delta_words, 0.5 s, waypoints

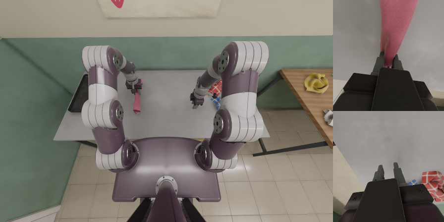R 191 651 388, 0 100 0, 0 0 100, 30. L -211 656 494, 0 100 1, 100 0 1, 25. Base. Head 0 62. Camera 1565, 0 88 47, 100 0 0

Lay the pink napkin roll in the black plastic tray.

R near 1 L up 1 close 5 B503517500
